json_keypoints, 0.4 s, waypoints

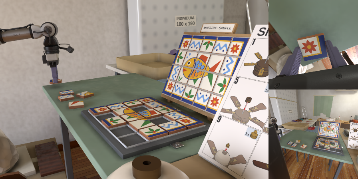R 590 205 37, 0 -1 -100, -41 -91 1, 51. Base. Camera 181 -928 285, 59 77 -26, 79 -62 -4
{"arm": {"points": [590.2, 205.7, 156.8, 604.2, 237.3, 36.5, 575.3, 172.4, 37.1]}, "base": [0.0, 0.0, 0.000]}

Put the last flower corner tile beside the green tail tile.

{"arm": {"points": [573.7, 64.5, 179.7, 584.7, 94.2, 59.5, 561.1, 33.4, 60.0]}, "base": [-0.1, 0.0, 0.000]}
